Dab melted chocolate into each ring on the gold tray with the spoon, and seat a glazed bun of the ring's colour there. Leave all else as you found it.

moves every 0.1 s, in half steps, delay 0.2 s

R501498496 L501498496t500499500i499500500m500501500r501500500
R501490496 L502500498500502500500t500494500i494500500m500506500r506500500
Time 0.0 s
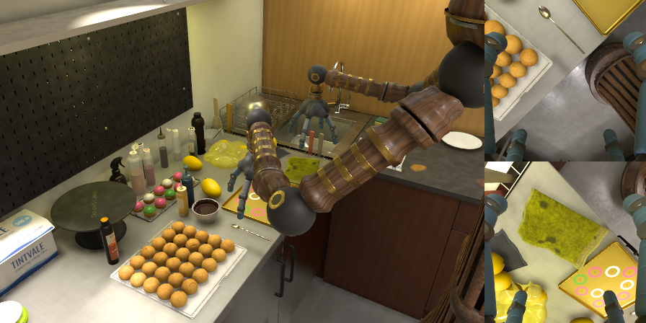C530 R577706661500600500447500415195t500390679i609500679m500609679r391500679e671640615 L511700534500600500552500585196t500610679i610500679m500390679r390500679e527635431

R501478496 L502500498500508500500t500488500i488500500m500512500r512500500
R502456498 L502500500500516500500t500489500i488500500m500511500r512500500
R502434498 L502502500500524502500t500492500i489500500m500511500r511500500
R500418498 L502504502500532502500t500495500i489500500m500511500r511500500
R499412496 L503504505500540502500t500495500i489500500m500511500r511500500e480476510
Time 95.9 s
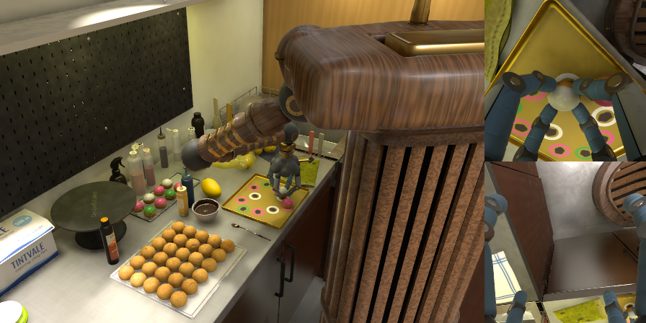C530 R674698600500600500400500491195t500390679i609500679m500609679r391500679e757637537 L542746609498600507583505444038t500528679i531500679m500470679r472500679e462663540

hold
Lt500497499i496501498m501503499r502501499
L498500500t500499500i499500500m500501500r501500500
Lt500501500i501500500m500499500r499500500
Lt500502500i502500500m500498500r498500500
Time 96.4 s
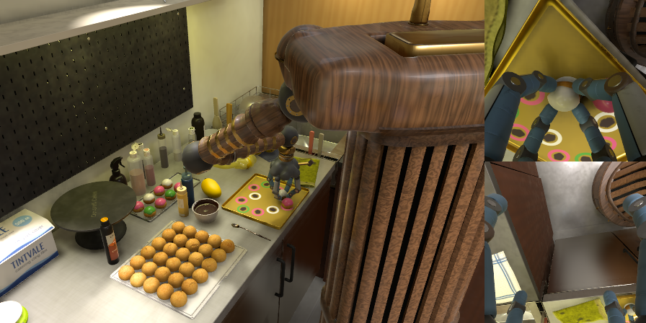C530 R675698600500600500400500491195t500390679i609500679m500609679r391500679e757637537 L541748609498600507583505444039t500528679i530501679m500470679r472500679e462664540

L498498498t500502500i502500500m500498500r498500500
L498496498t500503500i503500500m500497500r497500500
L498484500t500507500i506500500m500493500r492500500
L498468500t500512500i511500500m500488500r487500500
L495444497t500516500i515500500m500485500r484500500e485476511
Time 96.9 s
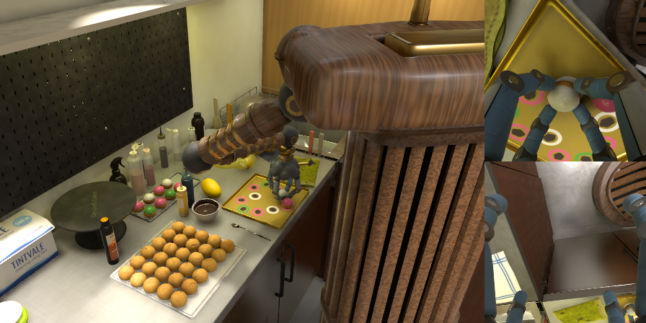C530 R674698600500600500400500491195t500390679i609500679m500609679r391500679e757637537 L541747609498600507583505444046t500531679i534501679m500466679r469500679e462663540

L483424493t500515500i515500500m500485500r485500500e476466507
L449418488500504500500m500491500e456456485
L416424481500508500500e438446461
L391434476498510500500e432440441
L381444474498508500500r499500500e435440430
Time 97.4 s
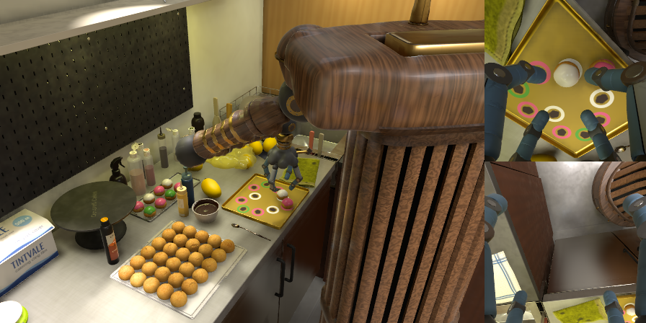C530 R675698600499600500400499491195t500390679i609500679m500609679r391500679e757637537 L534729608498600507581506442084t500551679i552501679m500448679r449500679e452653536

L379448473498508502500e439440427
L381448474498510502500e446438426
L383448474500510502500e452436423
L383448474500508502500e461438423
L383448472498508502500e468440426
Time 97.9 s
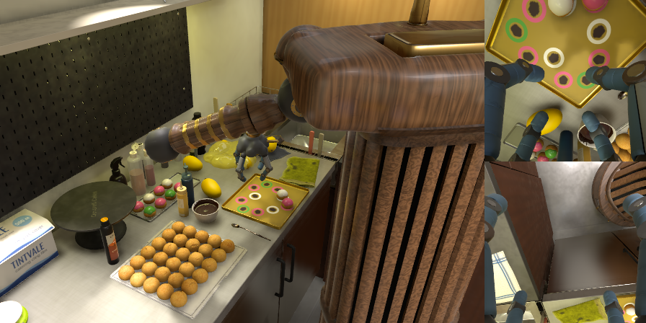C530 R674698600500600500400500491195t500390679i609500679m500609679r391500679e757637537 L502714601499600507575506435085t500552679i553501679m500448679r448500679e435636513

L383448474498508500500e474444427
L383448474500508500500e479444431
L383450474500510502500e484446436
L380458476500510502500e491452445
L378466477500510502500e494458450
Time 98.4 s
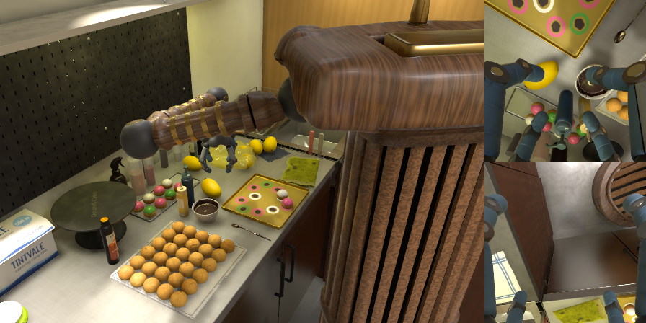C530 R674698600500600500400500491195t500390679i609500679m500609679r391500679e757637537 L469699594499600507569506428085t500552679i553501679m500448679r448500679e428620491

L376476479500512502500e497466456
L375488483500512502500e498476467
L374508487500510502500e500488482
L377526492500510502500
L386550497500510502500
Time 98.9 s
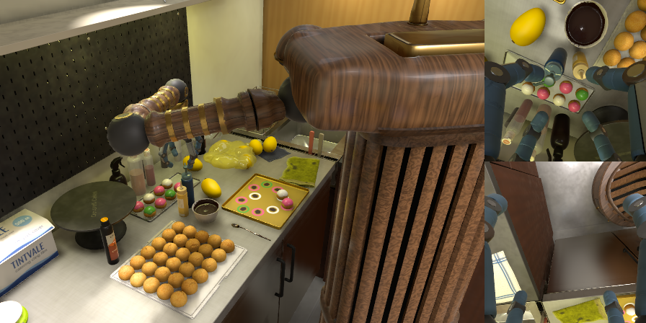C530 R674698600500600500400500491195t500390679i609500679m500609679r391500679e757637537 L434693589499600507561506421085t500552679i553501679m500448679r448500679e428612480

L397572504501510504500e503532523
L411588508501508504500e505540534
L420596512501508504500e507546544
L426602514501510504500e510550549
L432602513501510504500e511550555
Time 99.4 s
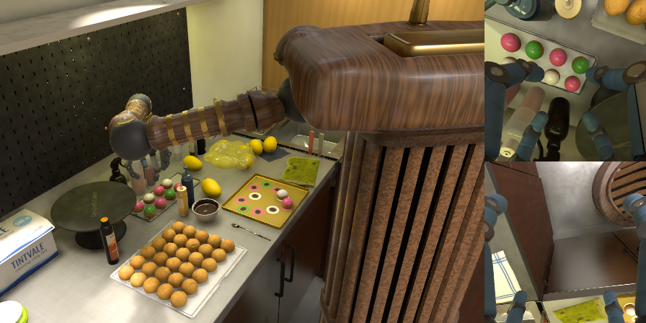C530 R674698600500600500400500491195t500390679i609500679m500609679r391500679e757637537 L404712589500600507553506416085t500552679i553501679m500448679r448500679e429621487

L448602504r489502503e514550550
L471618494500502498500r478506507e519560538
L486624487r473515510
L492612480r466528515
R486494499 L486506497500500498500t500499500i499499500m500501500r457531517e498496498 B500500500
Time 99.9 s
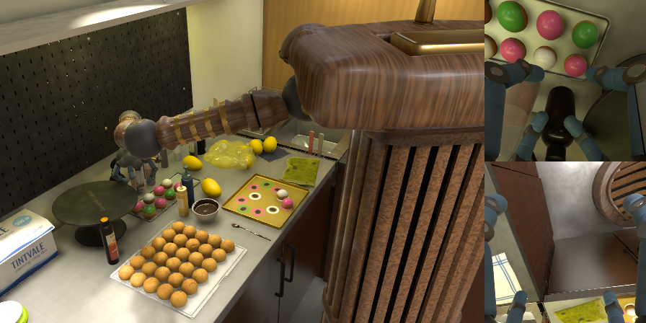C530 R677698600499600500400499491195t500390679i609500679m500609679r391500679e757637537 L390727596489599507544512411085t500552679i553501679m500448679r473474665e431627500

Lt500499500r449534518
L489508482503492484500r454532510
Li499500500r475519501
Lm501500500r489513499
L507496493r495511498
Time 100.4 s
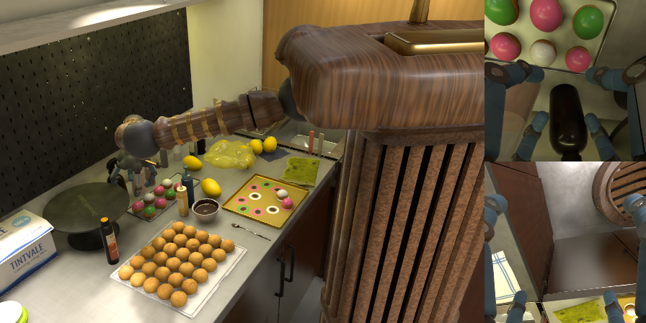C530 R673698600500600500400500491195t500390679i609500679m500609679r391500679e757637537 L387730597486599507541512410083t500551679i552500679m500449679r434502683e430626498

Lr499509498
Lr502509497
L503500495r505506497
L510494492r506504498
L518486489r506502498
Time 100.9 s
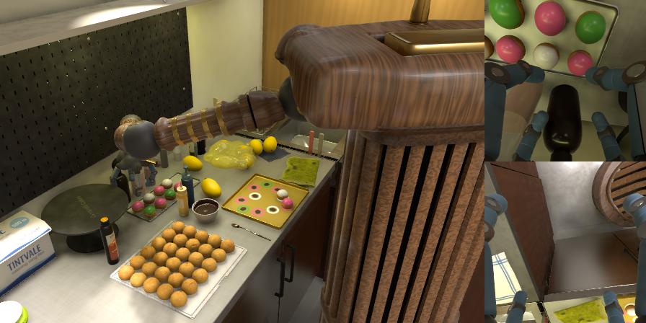C530 R675698600500600500400500491195t500390679i609500679m500609679r391500679e757637536 L388729597489599507542511410083t500551679i551500679m500449679r436510681e430626499

L525480489r506500499
L531476490r505498499
L539472489r505492500
L541470488r504490500
L536476491e496486487
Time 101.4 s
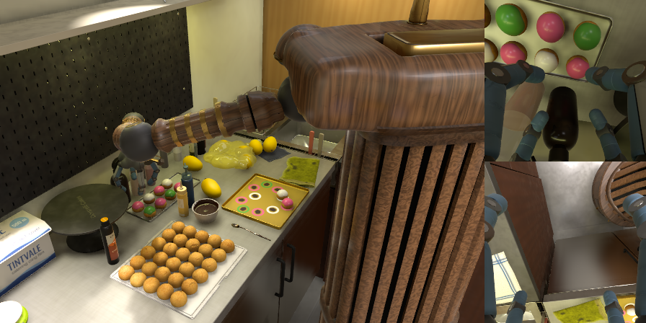C530 R675698600500600500400500491195t500390679i609500679m500609679r391500679e757637537 L393724595489599508543512411083t500551679i551500679m500449679r445510678e430624492

L526482493r501496500e497488495
L515490495e498494500
hold
hold
hold
